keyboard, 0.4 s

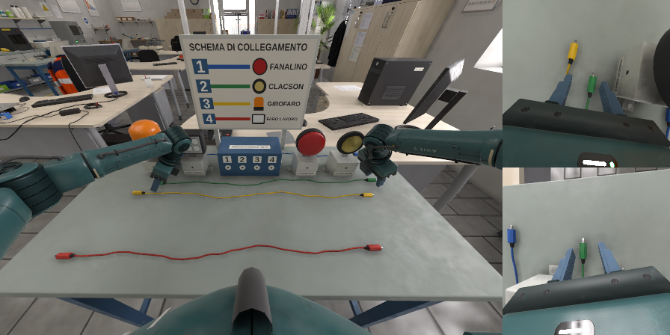R 448 422 443, 44 88 16, 23 6 -97, 44. L -333 424 425, -57 82 -1, -2 0 100, 52. Base. Head 0 40. Camera 449, 0 64 77, 100 0 0

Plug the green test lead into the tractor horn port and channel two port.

R> f11 L> f11 w1
